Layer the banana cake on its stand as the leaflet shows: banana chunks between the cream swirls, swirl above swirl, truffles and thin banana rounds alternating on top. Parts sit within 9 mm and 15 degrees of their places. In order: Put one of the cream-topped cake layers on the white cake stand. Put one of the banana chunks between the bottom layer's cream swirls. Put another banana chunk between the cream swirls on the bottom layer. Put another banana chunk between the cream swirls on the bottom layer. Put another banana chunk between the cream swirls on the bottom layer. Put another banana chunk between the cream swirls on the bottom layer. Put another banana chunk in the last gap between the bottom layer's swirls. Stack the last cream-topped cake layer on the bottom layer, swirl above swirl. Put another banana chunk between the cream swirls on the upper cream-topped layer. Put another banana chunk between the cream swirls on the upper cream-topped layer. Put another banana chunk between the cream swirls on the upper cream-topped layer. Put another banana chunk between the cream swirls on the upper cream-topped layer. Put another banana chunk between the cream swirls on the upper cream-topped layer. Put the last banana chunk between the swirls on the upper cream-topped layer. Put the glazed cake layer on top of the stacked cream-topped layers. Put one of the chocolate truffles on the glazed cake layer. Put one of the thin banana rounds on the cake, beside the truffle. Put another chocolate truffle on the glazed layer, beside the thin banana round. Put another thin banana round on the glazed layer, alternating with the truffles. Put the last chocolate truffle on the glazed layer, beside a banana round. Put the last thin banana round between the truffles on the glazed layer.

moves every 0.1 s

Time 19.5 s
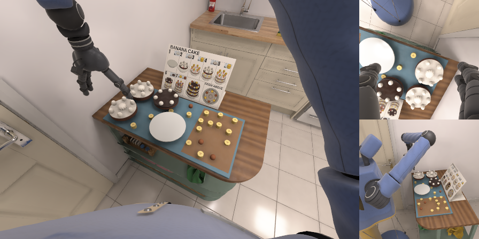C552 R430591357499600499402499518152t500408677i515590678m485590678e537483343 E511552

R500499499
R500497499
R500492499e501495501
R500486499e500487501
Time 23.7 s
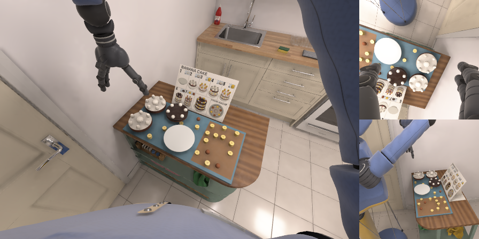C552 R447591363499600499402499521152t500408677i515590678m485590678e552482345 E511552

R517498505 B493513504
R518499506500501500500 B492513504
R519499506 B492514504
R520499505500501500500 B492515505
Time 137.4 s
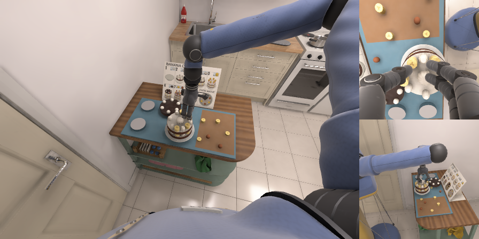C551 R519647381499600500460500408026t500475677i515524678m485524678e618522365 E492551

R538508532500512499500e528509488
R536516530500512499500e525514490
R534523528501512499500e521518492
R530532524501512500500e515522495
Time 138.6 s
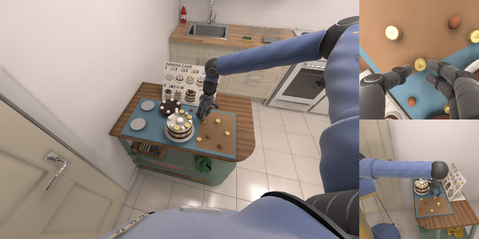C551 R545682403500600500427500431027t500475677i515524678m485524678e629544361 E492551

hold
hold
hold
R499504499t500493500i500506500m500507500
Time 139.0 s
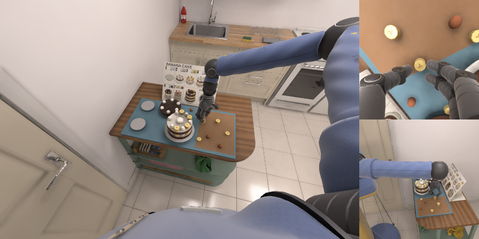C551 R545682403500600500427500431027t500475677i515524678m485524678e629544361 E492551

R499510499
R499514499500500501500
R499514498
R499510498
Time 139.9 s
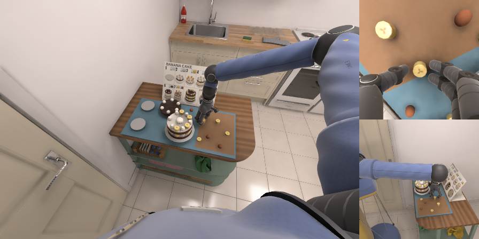C551 R545690403499600500427499431040t500468677i515530678m485531678e629549362 E492551

Rt500513500i500488500m500487500
Rt500512500i500488500m500487500
Rt500503499i500498500m500497499
Rt500505497i500497498m500497498
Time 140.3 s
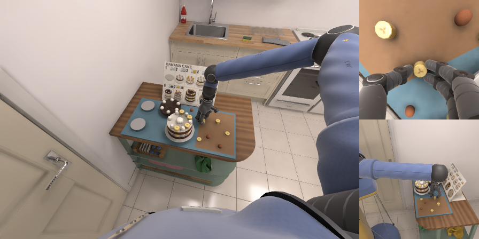C551 R544690403499600500427499431021t500478678i515521679m485521679e628549362 E492551

Rt500509496i500495497m500495497
R499496499i500494498m500494498
R499490499500500499500m500494498
R499481498500501499500
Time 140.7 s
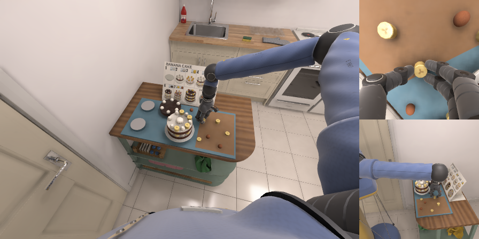C551 R544688403500600500427500431019t500479676i515521678m485521678e628548362 E492551

R498472498500502499500i500494498e504485498
R496463497500503500500m500494498e504480497
R492455496500506500500e503477497
R487451494500508499500e499477499
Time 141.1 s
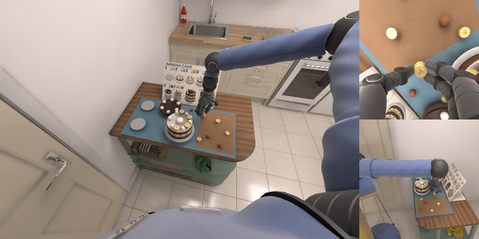C551 R543673402500600501423500436019t500479676i515521677m485521678e630539360 E492551

R483452491500508499500e494478501
R476456488500508500500
R470461485499508500500
R465467483499508499500e477474509
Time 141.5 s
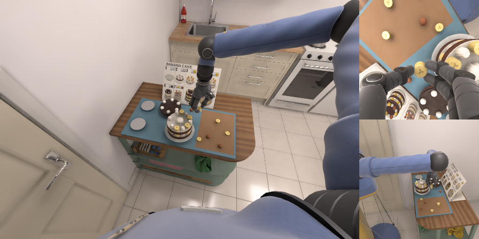C551 R531653397500600501415500447019t500479676i515521677m485521678e627530361 E492551

R461473481499508499500e469469511
R458478479499508500500e469480511
R456486478499508500500e468494513
R455492477500508500500e466499514
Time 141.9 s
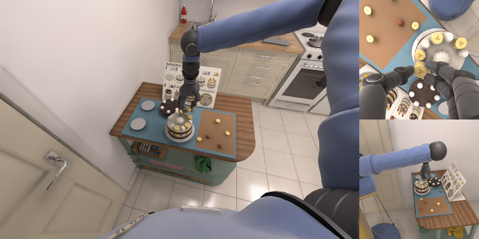C551 R516645389501600500410501457019t500479676i515521677m485521678e613520367 E492551

R455497477500508500500e465501514
R456502478500508500500
R459506479500507500500
R465508482500506501500
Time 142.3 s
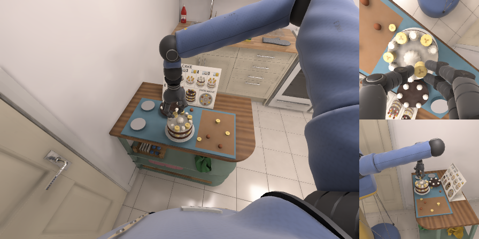C551 R495647379501600500405501469019t500479676i515521677m485521678e596522373 E492551

R473509486500504501500
R482509489e484508505
R489507493
R494503497
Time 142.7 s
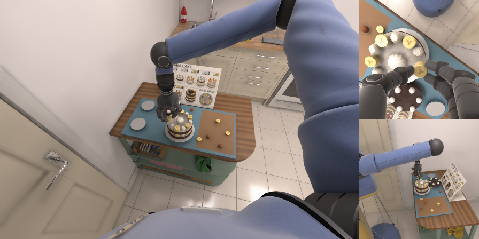C551 R488650375501600500404501471019t500479676i515521677m485521678e587525375 E492551

R498501499
hold
R500499499500501500500
hold
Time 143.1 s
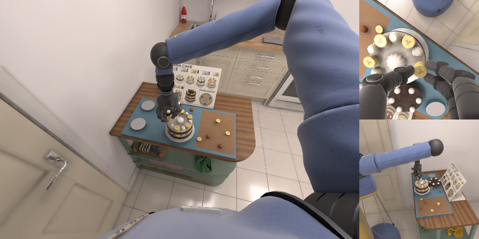C551 R488651375500600500404500472019t500479676i515521677m485521678e587525376 E492551

hold
R499504498
R500510498
R500514498
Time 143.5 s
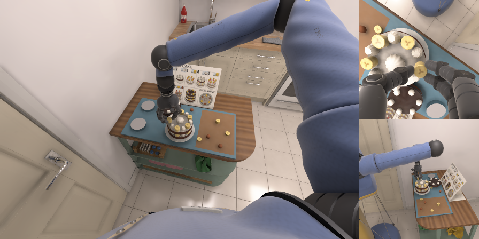C551 R488654375501600500404501472019t500479676i515521677m485521678e587527376 E492551

R500515498
R499511499
R499505499
R499501498
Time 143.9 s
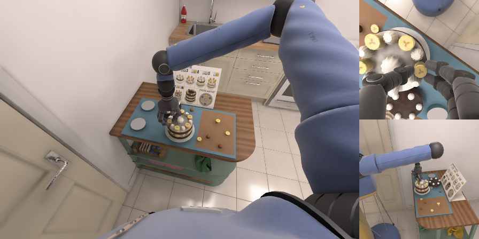C551 R488658375501600500404501472019t500479676i515521677m485521678e587531376 E492551

hold
hold
R499499499
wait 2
Rt500503499i500497499m500497499
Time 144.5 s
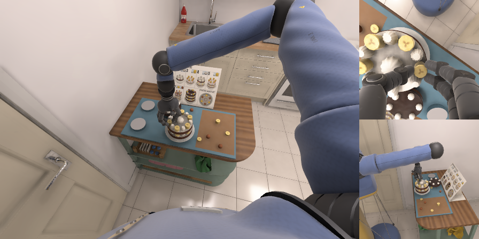C551 R488659375500600500404500472019t500479676i515521677m485521678e587531377 E492551

Rt500501500i500499500m500499500
Rt500498500i500502500m500502500
Rt500497500i500503500m500503500
hold
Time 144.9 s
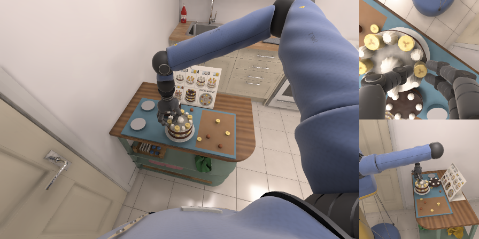C551 R488659375500600500404500472023t500477676i515523678m485522678e587531377 E492551

hold
R499496499t500499500
R499490499500500501500t500499500
R501482499t500499500m500501500e508490497
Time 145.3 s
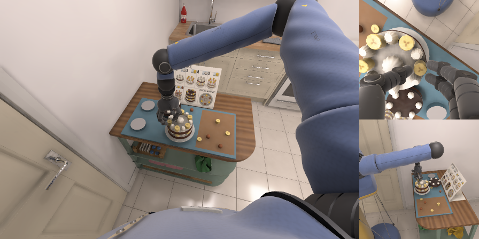C551 R488656375500600500404500472026t500475676i515524678m485524678e588530376 E492551

R504473500500501500500t500499500e510481495
R514471504500504500500
R531476508500509500500t500499500e532476487
R544485513500513500500e539475484
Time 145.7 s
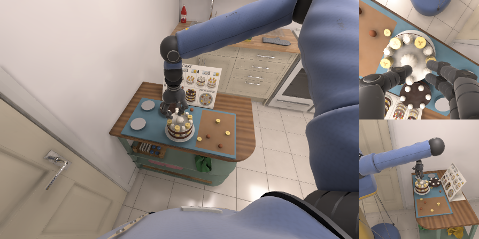C551 R499645378499600501402499482028t500474676i515524678m485524678e597520372 E492551

R548494514499515500500e543489484
R548503514499515500500e544504485
R548508514500515499500e543510485
R547511514500516499500e540514485
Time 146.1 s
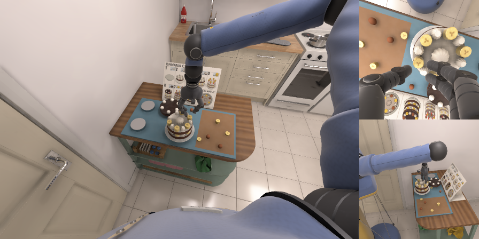C551 R520648385499600500400499505028t500474676i515524678m485524678e615519365 E492551

R546513513500516499500e539514484
R546515513501515499500e538513483
R545516513501515500500e534516483
R544518513500516500500
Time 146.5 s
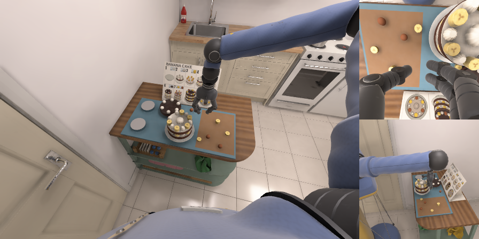C551 R540655392499600500404499529028t500474676i515524678m485524678e632525358 E492551

R544522512500516499500e531525484
R543524512501515499500
R541526512501515500500
R537528510501515500500
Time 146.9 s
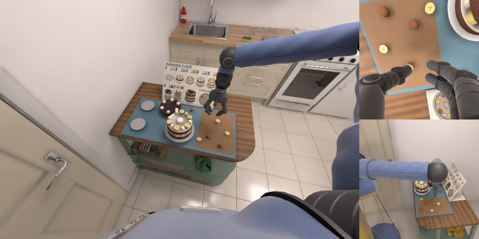C551 R560667397499600500414499551028t500474676i515524678m485524678e644535350 E492551

R532529508501514499500e515518490
R524528506501511499500e509516494
R515525504501508500500e505514497
R509519502e502511499
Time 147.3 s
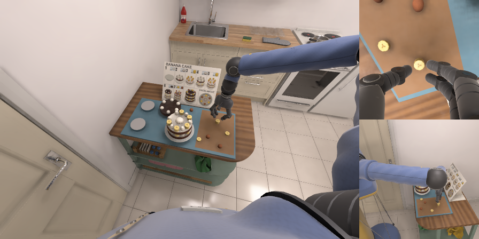C551 R569680400499600500423500563028t500474676i515524678m485524678e649542348 E492551

R503512500501502500500e500511500
R501506499e500507500
Re501503499
hold
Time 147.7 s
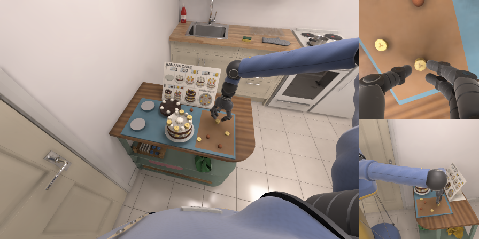C551 R570682401499600500423499564028t500474676i515524678m485524678e649543348 E492551

hold
hold
hold
R498504500499500499500t500495500i500505500m500505500
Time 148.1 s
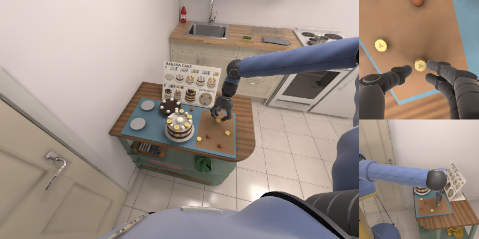C551 R570682401499600500423499564028t500474676i515524678m485525678e649543347 E492551

R497510500t500494500i500507500m500506500
R498514500
R499514499
R499510499
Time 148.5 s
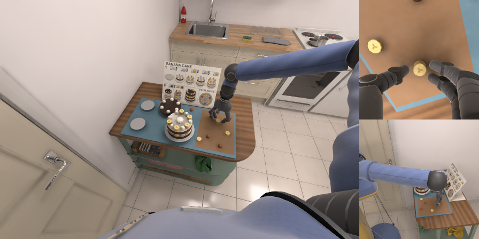C551 R570688401500600499423501564040t500468676i515530678m485530678e647546349 E492551

R499505499
hold
hold
R499499499
hold
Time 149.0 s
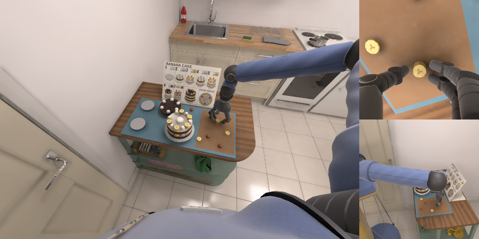C551 R570689401500600500423500564040t500468676i515531678m485530678e646547350 E492551

hold
hold
Rt500508500i500492500m500492500
Rt500512500i500489500m500488500
Rt500512500i500489500m500488500
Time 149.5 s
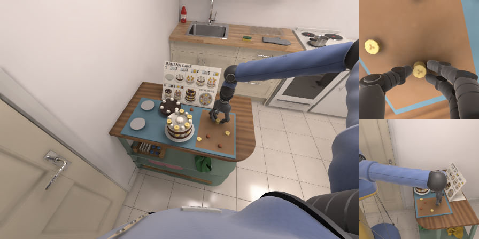C551 R570689401500600500423500564024t500477677i515523678m485522678e646548350 E492551

Rt500501500i500499500m500499500
Rt500503498i500499499m500498498
Rt500506497i500497499m500495498
R499495499t500505498i500497499m500496499
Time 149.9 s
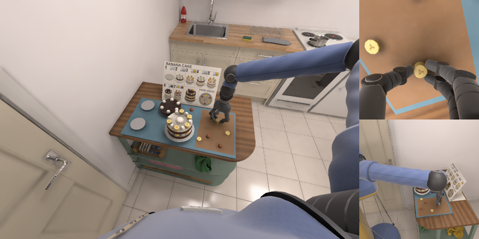C551 R570689401500600499423500564021t500478676i515521677m485522678e646548350 E492551

R499490499i500497499m500496499
R499482499501500500500t500504499m500495499
R497473498e503487497
R493463498e500481499
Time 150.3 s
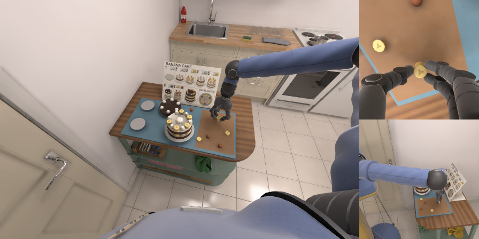C551 R569681401500600501423499564020t500478676i515521677m485521678e648545348 E492551

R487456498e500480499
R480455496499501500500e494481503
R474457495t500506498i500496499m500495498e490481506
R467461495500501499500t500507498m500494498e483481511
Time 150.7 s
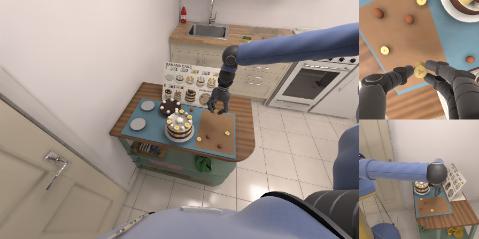C551 R559662400500600501424499565020t500479676i515520677m485521678e646535349 E492551

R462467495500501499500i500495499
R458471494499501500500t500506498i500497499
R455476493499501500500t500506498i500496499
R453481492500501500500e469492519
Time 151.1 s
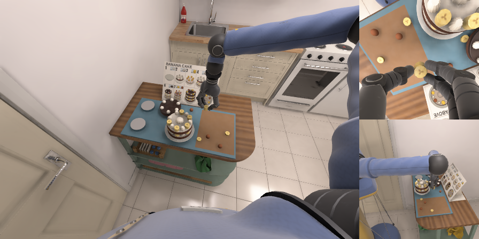C551 R541651397500600500425500566019t500479676i515520677m485520678e635529356 E492551

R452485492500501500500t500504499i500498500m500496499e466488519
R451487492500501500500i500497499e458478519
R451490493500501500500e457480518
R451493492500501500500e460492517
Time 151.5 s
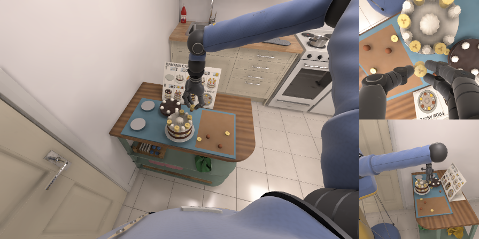C551 R523647394501600500426500567019t500479676i515520677m485520678e617521365 E492551

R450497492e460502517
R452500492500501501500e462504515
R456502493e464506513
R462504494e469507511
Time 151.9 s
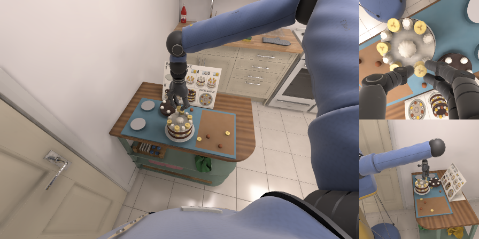C551 R502647392500600500427500568019t500479676i515520677m485520678e599520371 E492551

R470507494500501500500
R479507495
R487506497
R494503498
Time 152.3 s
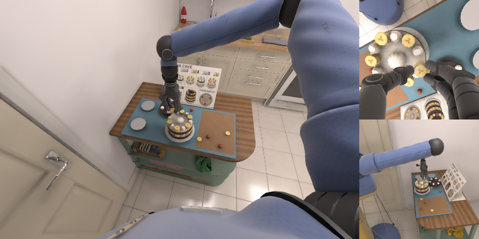C551 R492651390501600500428501569019t500479676i515520677m485520678e590523374 E492551

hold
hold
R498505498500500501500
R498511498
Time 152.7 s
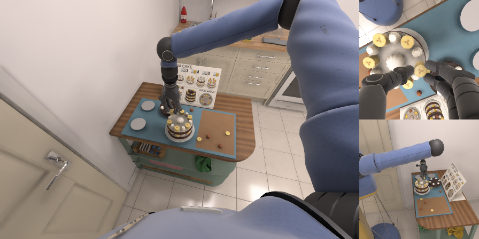C551 R492653390500600500428500569019t500479676i515520677m485520678e590525375 E492551

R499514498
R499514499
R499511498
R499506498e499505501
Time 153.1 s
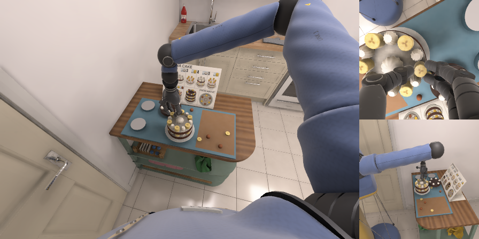C551 R492658389500600500428500569019t500479676i515520677m485520678e590529375 E492551

R499502499
hold
R499499499
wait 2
Rt500503499i500498499m500498499
Rt500501500i500499500m500499500
Rt500499500i500501500m500501500
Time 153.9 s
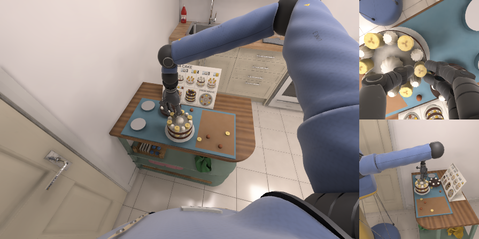C551 R492659390500600500428500569021t500478676i515521677m485521678e589530376 E492551

Rt500498500i500502500m500502500
Rt500497500i500503500m500503500
Rt500498500i500502500
hold
R499496499t500499500m500501500
R499493499
